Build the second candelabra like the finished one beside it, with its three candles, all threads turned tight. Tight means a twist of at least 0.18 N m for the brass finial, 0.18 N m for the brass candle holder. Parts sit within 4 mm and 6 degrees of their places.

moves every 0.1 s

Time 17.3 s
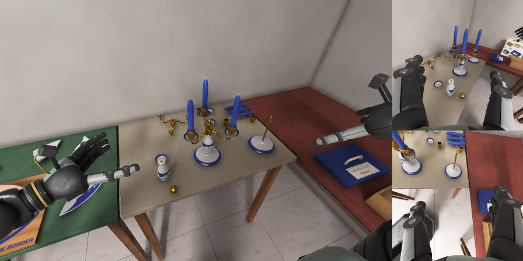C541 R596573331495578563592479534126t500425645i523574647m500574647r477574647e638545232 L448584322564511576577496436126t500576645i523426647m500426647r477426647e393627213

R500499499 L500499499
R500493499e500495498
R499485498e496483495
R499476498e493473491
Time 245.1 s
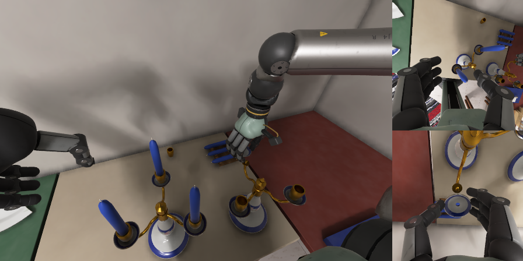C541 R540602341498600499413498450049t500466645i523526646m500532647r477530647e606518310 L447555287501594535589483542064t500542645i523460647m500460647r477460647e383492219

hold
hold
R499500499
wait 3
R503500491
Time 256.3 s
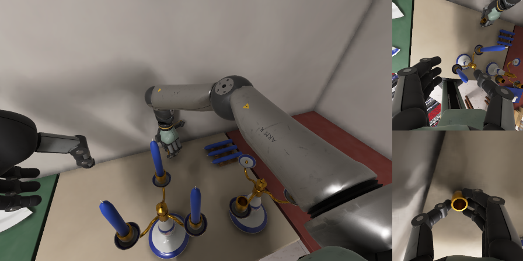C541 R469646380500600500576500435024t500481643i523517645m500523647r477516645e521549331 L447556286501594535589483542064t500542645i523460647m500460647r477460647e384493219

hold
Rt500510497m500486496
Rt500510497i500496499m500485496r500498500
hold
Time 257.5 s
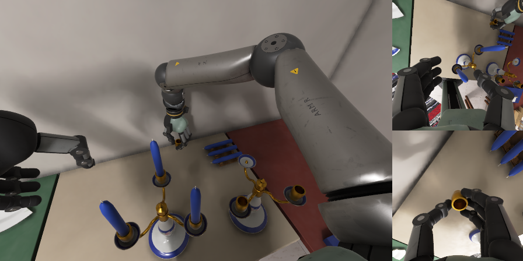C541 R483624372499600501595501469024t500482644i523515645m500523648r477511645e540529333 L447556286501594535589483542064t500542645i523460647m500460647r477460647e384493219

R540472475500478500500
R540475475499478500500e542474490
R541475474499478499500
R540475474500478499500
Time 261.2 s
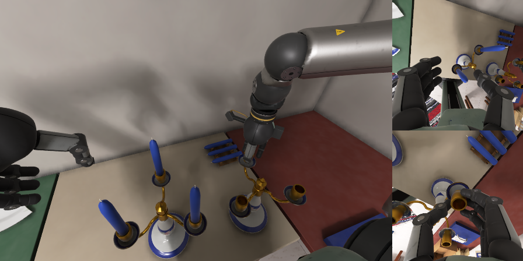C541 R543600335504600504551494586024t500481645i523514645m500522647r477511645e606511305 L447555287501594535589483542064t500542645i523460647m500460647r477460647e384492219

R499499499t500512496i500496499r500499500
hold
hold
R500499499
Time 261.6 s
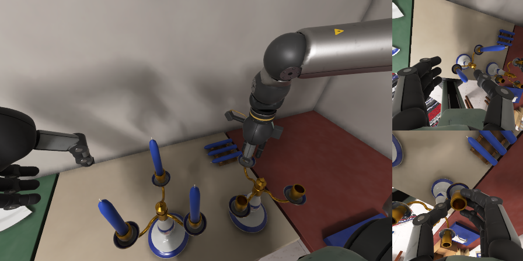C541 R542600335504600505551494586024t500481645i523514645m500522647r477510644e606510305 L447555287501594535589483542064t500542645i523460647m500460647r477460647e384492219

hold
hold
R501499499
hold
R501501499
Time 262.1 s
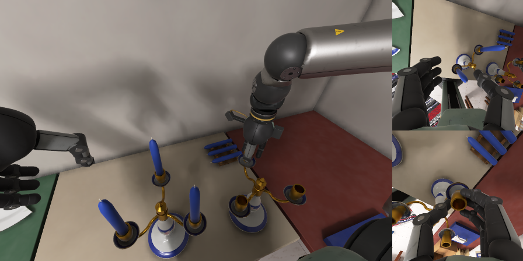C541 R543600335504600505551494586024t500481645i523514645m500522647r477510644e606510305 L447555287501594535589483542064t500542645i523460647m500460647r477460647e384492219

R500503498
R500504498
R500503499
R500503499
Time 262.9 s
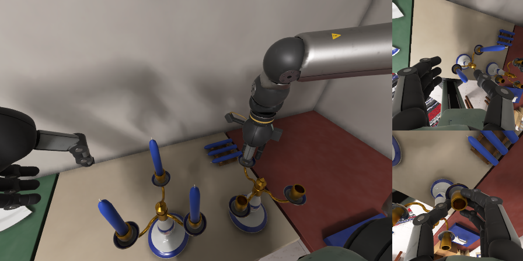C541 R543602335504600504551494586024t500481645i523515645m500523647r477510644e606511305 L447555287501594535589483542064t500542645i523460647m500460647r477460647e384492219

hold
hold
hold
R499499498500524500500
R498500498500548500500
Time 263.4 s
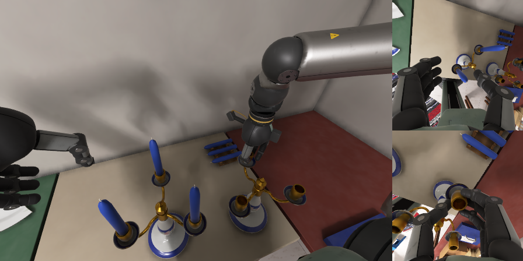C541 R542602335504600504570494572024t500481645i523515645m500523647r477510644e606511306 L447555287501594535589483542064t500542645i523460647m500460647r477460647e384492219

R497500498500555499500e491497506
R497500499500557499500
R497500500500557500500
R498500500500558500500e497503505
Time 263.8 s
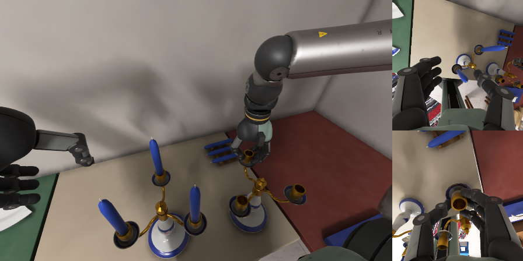C541 R541602335506600499600494495024t500481645i523514645m500523647r477510644e603512309 L447555287501594535589483542064t500542645i523460647m500460647r477460647e384492219

R499500501500557500500
R499500501499557500500e500504503
R499500501499557500500
R500500502500557500500
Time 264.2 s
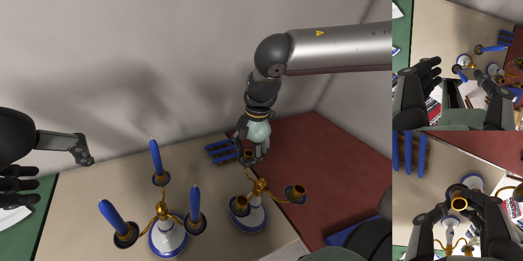C541 R540602336503600495561494421024t500481645i523514645m500522647r477510644e604513310 L447555287501594535589483542064t500542645i523460647m500460647r477460647e384492219

R501500502500557500500e506507500
R501500502500556500500
R502500501500558500500
R503500501499558500500e508508498
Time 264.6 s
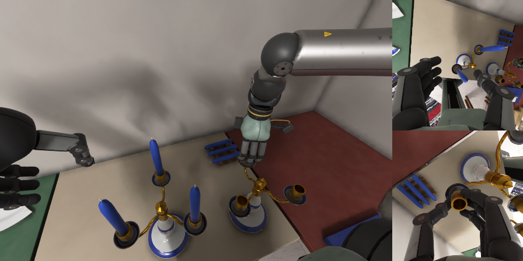C541 R541602337498600495482495402024t500481645i523514645m500522647r477510644e607518309 L447555287501594535589483542064t500542645i523460647m500460647r477460647e384492219

R503500501499557500500
R503500500499558499500
R504500499500557500500e508508496
R504500499500556500500e507505495
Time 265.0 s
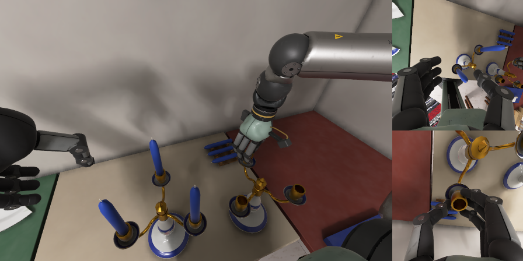C541 R542602338495600499414495450024t500482645i523514645m500523647r477510644e611521308 L447555287501594535589483542064t500542645i523460647m500460647r477460647e384492219

R504500498500557500500e506506497
R503500498499557500500m500482494e505505498
R503500497499558500500
R503500496500557500500t500508498m500487496e501501499
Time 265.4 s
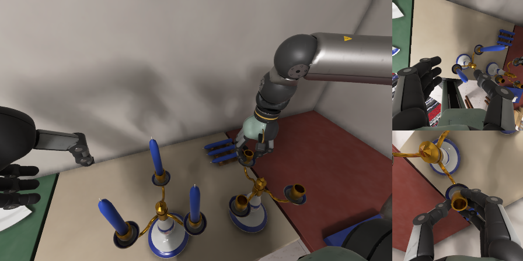C541 R543602337495600503406495532024t500482645i523514645m500523647r477510644e613523307 L447555287501594535589483542064t500542645i523460647m500460647r477460647e384492219

R502500496500556500500t500503499i500499499m500495499e500499500
R501500496500557500500t500499500i500501500m500501500e498498502
R501500496500556500500r500501500e494491501
R500500496500554500500t500499500i500501500r500502500e493487500
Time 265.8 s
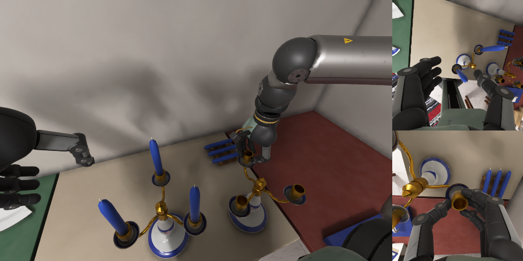C541 R544602336499600506461494592027t500480645i523516645m500525647r477511644e612521307 L447555287501594535589483542064t500542645i523460647m500460647r477460647e384492219

R500500497500533500500t500499500i500501500m500500499e495492500
R500500499500509500500t500497500i500503500m500502500r500504500
R501499500499479500500t500492500i500508501m500506500r500510501
R501499502499456500500t500490500i500512501m500507500r500513502
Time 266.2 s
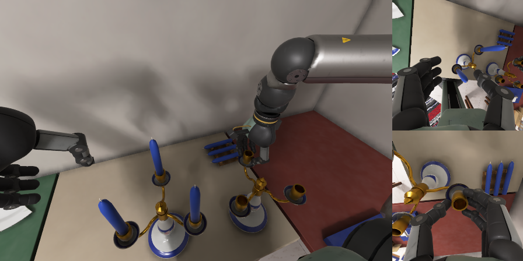C541 R544602336499600505458495591035t500476645i523521646m500528647r477517645e611520306 L447555287501594535589483542064t500542645i523460647m500460647r477460647e384492219

R500499503499446500500t500493500i500509501m500504500r500511502e501500499
R499499502500445500500t500497500i500504500m500500499r500507501
R498498502500445499500i500501500m500497499r500504500
R497499501500444499500m500496500e493494503
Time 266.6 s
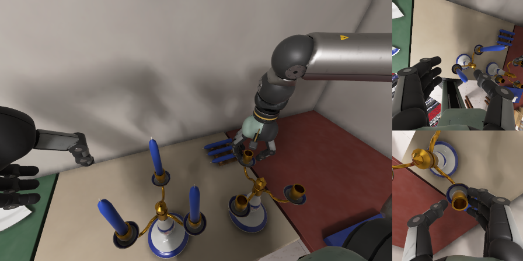C541 R543602337497600502405497530041t500471645i523527646m500529646r477526646e612520306 L447555287501594535589483542064t500542645i523460647m500460647r477460647e383492219

R497499501500445499500m500497500
R497498500500446499500
R497499499501444498500e491492504
R496499499501444499500
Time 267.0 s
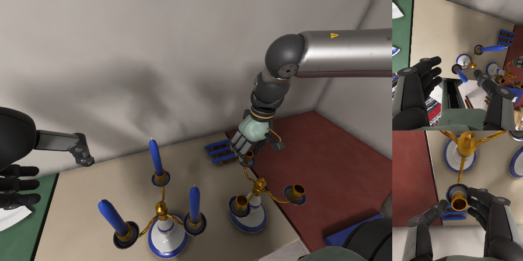C541 R542602338499600500413499451038t500471645i523527646m500527647r477527646e609517307 L447555287501594535589483542064t500542645i523460647m500460647r477460647e383492219

R496499498501444499500e492491502
R497499497501445499500e493491500
R498499497501445500500
R498499496501445500500
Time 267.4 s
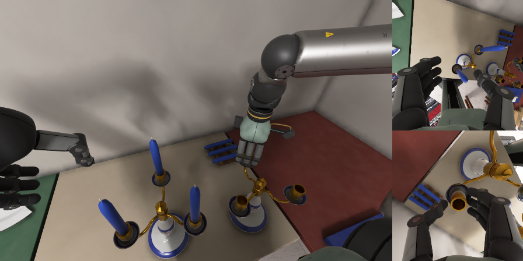C541 R541602337500600500478500403038t500471645i523527646m500527647r477527646e606514308 L447555287501594535589483542064t500542645i523460647m500460647r477460647e384492219

R498499496501445500500
R499499496501444500500
R500499496500444500500
R501499496500446500500e500498499
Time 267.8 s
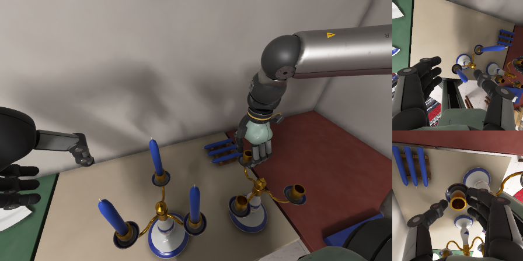C541 R541602336500600500557500418038t500471645i523527646m500527647r477527646e606514308 L447555287501594535589483542064t500542645i523460647m500460647r477460647e384492219

R501500496501446500500e500496497
R501499496501445500500e500496497
R502499497500444500500e501498498
R503499497500445500500
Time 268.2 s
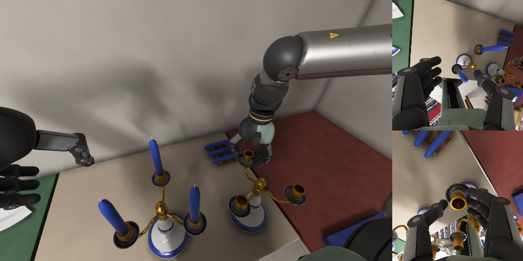C541 R541602335500600500599500485038t500471645i523527646m500527647r477527646e607513306 L447555287501594535589483542064t500542645i523460647m500460647r477460647e384492219

R503499498500444500500
R503499499501444500500e501497497
R503499499501445500500
R502499499500446500500t500502500i500499500m500498500r500499500
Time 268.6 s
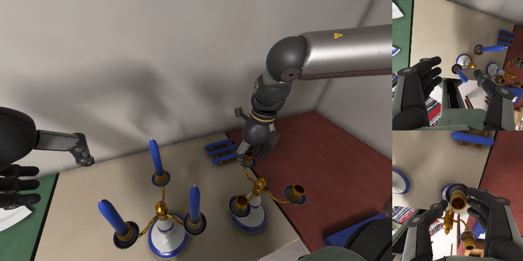C541 R543602335500600501578499563038t500471645i523527646m500527647r477527646e608512305 L447555287501594535589483542064t500542645i523460647m500460647r477460647e384492219

R502499500500444500500t500505500i500495500m500495500r500496500e500497498
R502500501500448500500t500509500i500492500m500492500r500492500
R501499500500467500500t500511500i500490500m500489500r500490500
R501499499500488500500t500511500i500489500m500501500r500489500
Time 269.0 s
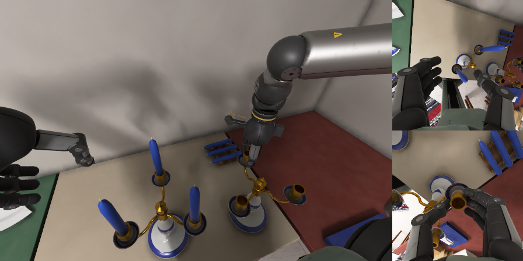C541 R543602335501600500529500596026t500479645i523519646m500522648r477519646e608512304 L447555287501594535589483542064t500542645i523460647m500460647r477460647e383492219

Rt500501499i500501500m500499499r500502500
Rt500504497i500501499m500495498r500502499
R499500499500504500500t500507496i500500498m500492497r500502499
R498500498500523500500t500504497i500499499m500494498r500500499
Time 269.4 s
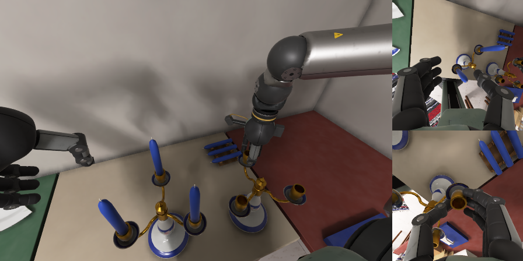C541 R543602335501600500534500594024t500481644i523518646m500523646r477519645e608512305 L447555287501594535589483542064t500542645i523460647m500460647r477460647e384492219

R497499497500544500500t500505499i500498500m500492499r500498500e499500502
R496499497500554500500t500506499i500497500m500492499r500498500
R496499498500556500500t500508498m500491498r500497500e497500503
R495499499499556500500t500509497i500496499m500490497e497500503
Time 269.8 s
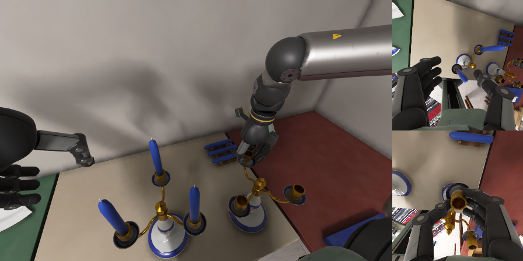C541 R542602335500600500590500543024t500481644i523518646m500523647r477516645e607513306 L447555287501594535589483542064t500542645i523460647m500460647r477460647e383492219

R495499499499556500500t500510496m500489497r500497499e497500503
R496499500500557500500t500512496i500495498m500488497r500497499e498502504
R496499501500557500500i500494498e498502504
R497499502499556500500t500512495m500487496r500498499e498502504
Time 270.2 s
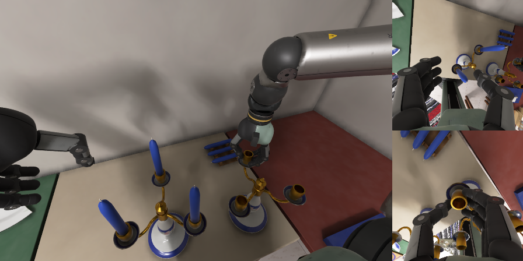C541 R540602335500600500592500460023t500482644i523518646m500523647r477514644e606513307 L447555287501594535589483542064t500542645i523460647m500460647r477460647e383492219

R497499502499556500500i500493498
R498500502500555500500m500486496
R499499503500556500500e499502502
R500499503500556500500
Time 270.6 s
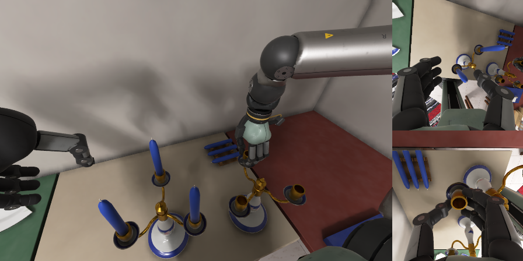C541 R540602336500600500532500405023t500483644i523518646m500523647r477513644e606514308 L447555287501594535589483542064t500542645i523460647m500460647r477460647e383492219

R500499502500555500500
R501499502499556500500e500502501
R502500502499557500500
R502499502500556500500
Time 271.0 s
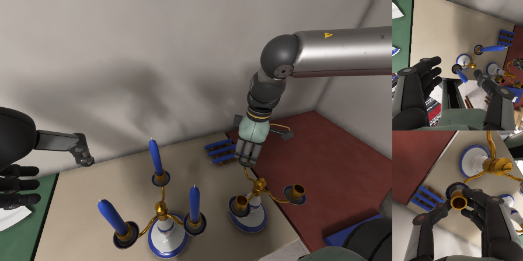C541 R540602338499600500451500413022t500482644i523517646m500522647r477513644e607516309 L447555287501594535589483542064t500542645i523460647m500460647r477460647e383492219

R503499501500557500500e502504501
R503500500500556500500
R503500500499556500500
R503499499499556500500e501503500
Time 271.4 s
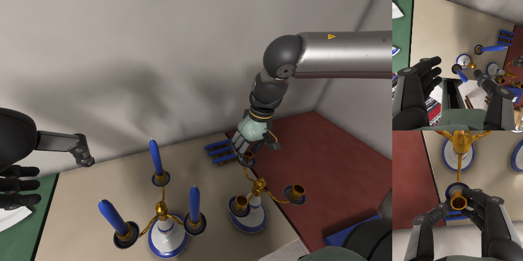C541 R542603338499600500403499477022t500482644i523517646m500522647r477513644e608519309 L447555287501594535589483542064t500542645i523460647m500460647r477460647e383492219

R503499498499556499500
R503499497500557499500
R503500497500555500500t500509497i500495498m500491497e503503499
R502500496500556500500t500503499i500499499m500497499
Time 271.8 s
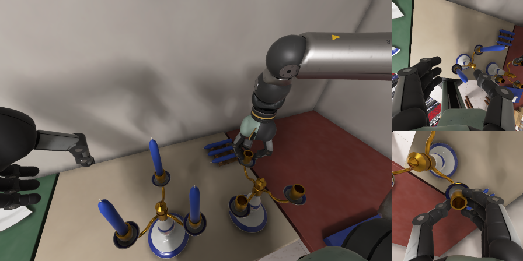C541 R543602338500600501418499557023t500482644i523517646m500522647r477513644e610520308 L447555287501594535589483542064t500542645i523460647m500460647r477460647e383492219

R501499495499556500500t500499500i500501500m500501500
R500500495499557500500r500501500e500501500
R500500496499553500500i500501500m500501500r500502500e500499500
R500499497500532500500t500499500i500501500m500501500
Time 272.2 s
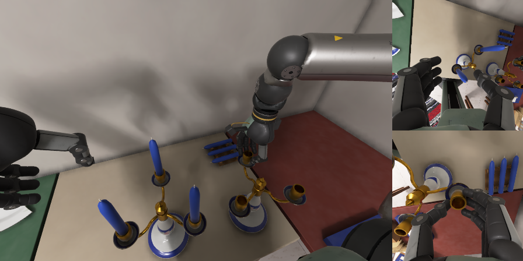C541 R544603336500600500481500598026t500480644i523519646m500523647r477514644e610521308 L447555287501594535589483542064t500542645i523460647m500460647r477460647e383493219

R499499498500508500500t500498500i500504500m500503500r500504500
R499499500500479500500t500493500i500508500m500506500r500509501
R499499502501457500500t500491500m500504500r500510502
R499499502501447500500t500493500m500501499r500509502e497497500
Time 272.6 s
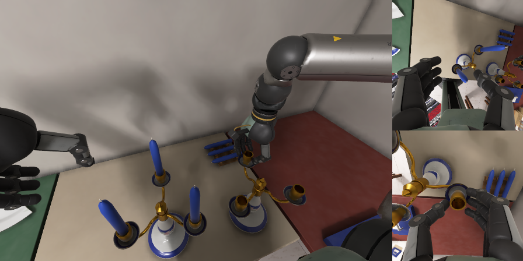C541 R543603337500600501445499583037t500473644i523525646m500528647r477522645e610521308 L447555287501594535589483542064t500542645i523460647m500460647r477460647e383492219

R499499502501445500500i500502501
R498499501500445500500t500499501r500503501e496495501
R497499501500444500500
R497499501501444500500e495495501
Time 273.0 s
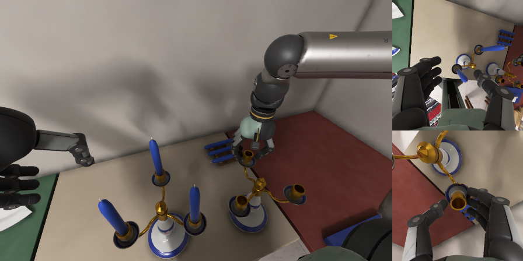C541 R542602338500600500401500517038t500471645i523527647m500527646r477526646e609519309 L447555287501594535589483542064t500542645i523460647m500460647r477460647e384492219

R497499500501444500500r500501500
R497499499501444500500
R497499498501446500500e496495501
R497499498501445500500
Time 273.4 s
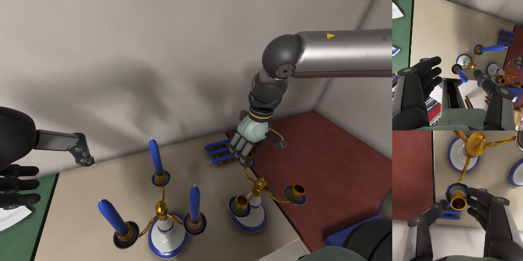C541 R541602338500600501421500438038t500471645i523527647m500527646r477527646e608517309 L447555287501594535589483542064t500542645i523460647m500460647r477460647e384492219

R497499498500445500500e495494501
R497500497500444500500
R497499497501444500500e497495499
R499499496501445500500
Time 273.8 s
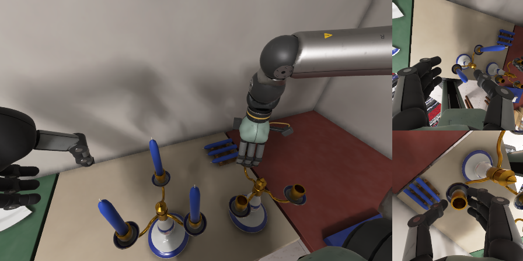C541 R540602337500600500493500400038t500471645i523527647m500527646r477527646e606515308 L447555287501594535589483542064t500542645i523460647m500460647r477460647e384492219

R500499495501445500500
R500499495501444500500e499496499
R500499496500445500500e499494498
R500499497500445500500e499496498
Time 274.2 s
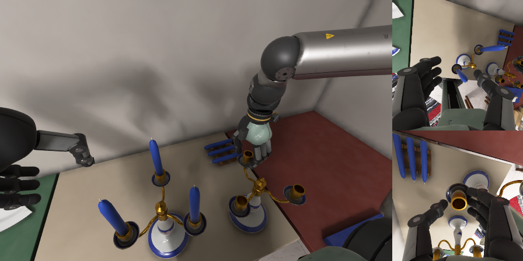C541 R540602336500600500569500427038t500471645i523527647m500527646r477527646e606514308 L447555287501594535589483542064t500542645i523460647m500460647r477460647e383492219

R501500497501444500500
R502499497501445501500e502498497
R503499497500445500500
R503499497501445500500
